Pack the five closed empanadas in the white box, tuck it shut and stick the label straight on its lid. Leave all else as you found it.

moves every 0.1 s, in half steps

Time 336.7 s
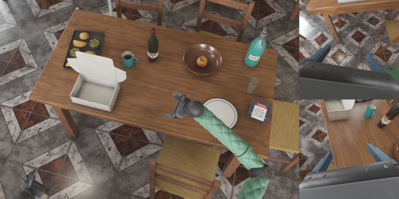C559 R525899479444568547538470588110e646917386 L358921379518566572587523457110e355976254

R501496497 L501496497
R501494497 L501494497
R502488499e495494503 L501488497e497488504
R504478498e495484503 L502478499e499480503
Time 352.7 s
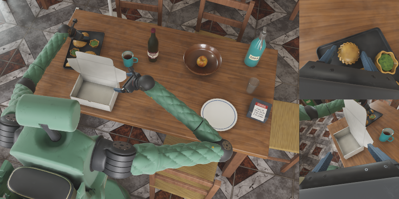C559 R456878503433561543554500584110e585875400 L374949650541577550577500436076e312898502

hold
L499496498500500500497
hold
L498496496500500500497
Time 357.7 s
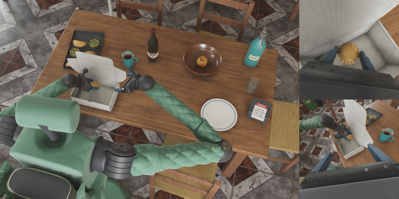C559 R456878503433561543554500584110e585875401 L408939535552577537558500418066e273919451

L499564498
L499544498
L497528499
L499522498502500499509
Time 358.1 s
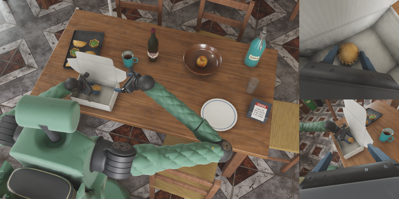C559 R456878503433561543554500584110e585875401 L407948535552577537558500418066e273921447

L499512498
L499502498
hold
hold
hold
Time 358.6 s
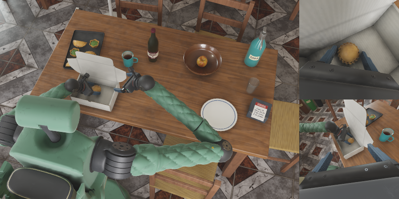C559 R456878503433561543554500584110e585875401 L407950535553576538558500418075e273922446

L499472498
L500442500
L498410501
L487402502498502501497
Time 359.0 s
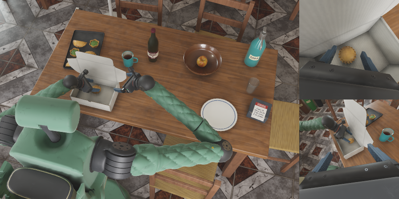C559 R456878503433561543554500584110e585875401 L407937535553576538558500418075e273920449

L456414505496506506500
L421440511495512509500
L391466514494518512500
L375478517493520512497
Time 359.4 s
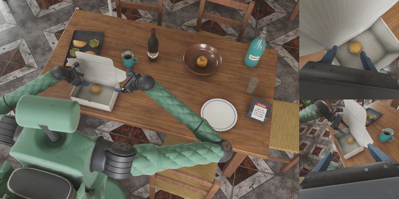C559 R456878503433561543554500584110e585875401 L390926538550581530550501413069e260906454

L369484518493520512500
L372486519493520512497
L381486525493520514500
L393486535492522517497
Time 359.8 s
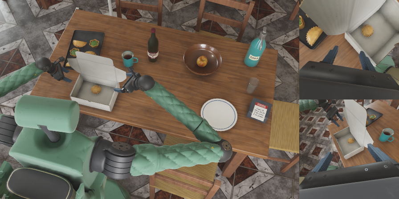C559 R455878503434561543554500584110e585875400 L364924543546587519536501407063e243885452

L421490548493522514500
L448492567493520514500
L481498591494520516500
L512504609497520517500
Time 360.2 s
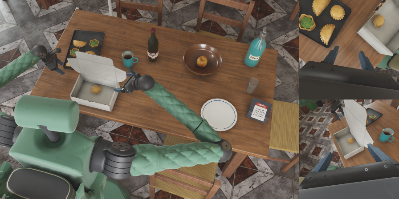C559 R455878503434561543554500584110e585875401 L355923559539592508522500402063e245881460

L524510621500520518500
L526512625500520518500
L522514622501520517500
L522518620501520517500
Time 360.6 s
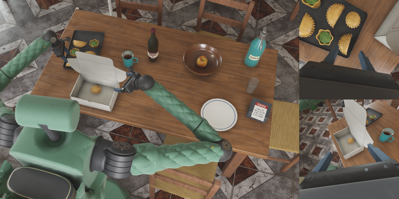C559 R455878503434561543554500584110e585875401 L359927585529596502507500400063e264886481

L520520621501520517500
L521520625501520517500
L520520627502520519500e631484595
L520520626504520518500e637476592
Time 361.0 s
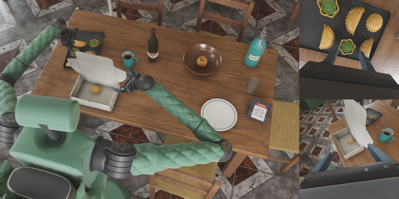C559 R456878503434561543554500584110e585875400 L363931607519598499494500400063e286884499

L520520627504520518500e648464594
L518518618503518516500
L513508574503512512500
L504500527
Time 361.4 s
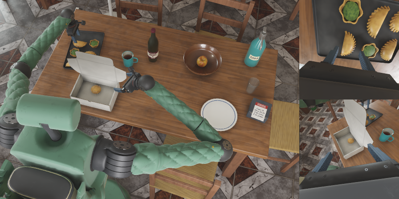C559 R456878503433561543554500584110e585875400 L366936630509600497482499402063e310876514

hold
hold
hold
L502500499
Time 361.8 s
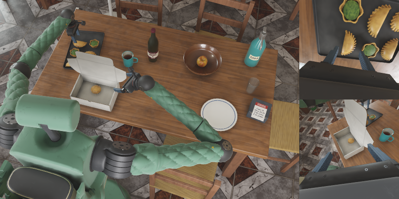C559 R456878503434561543554500584110e585875400 L366935630509600498482500402063e310876514

hold
hold
hold
hold
L500530496500502500500
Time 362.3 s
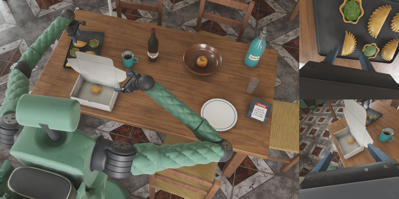C559 R456878503433561543554500584110e585875400 L366936630509600498482500402063e310876514

L502562495500504500500
L504568494500504500500
L501546497
L498528496
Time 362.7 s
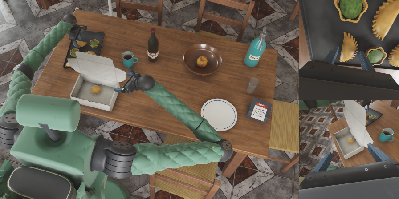C559 R456878503433561543554500584110e585875400 L367948630509600498479500402063e313880514

L498520496
L499510498
L501502497
hold
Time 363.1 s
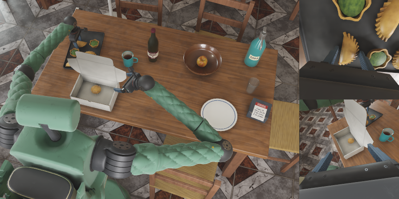C559 R456878503434561543554500584110e585875400 L367951630509600498480500402063e314881513

L499496498500500500497
L499496498
hold
L498496496500500500497
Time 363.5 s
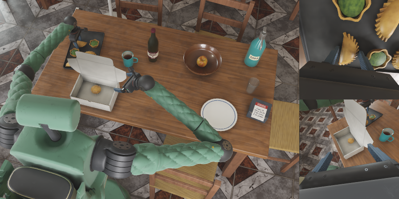C559 R456878503433561543554500584110e585875400 L367951630509600498479500402060e314881514

hold
L499496498500500500497
hold
L501496497500500500497
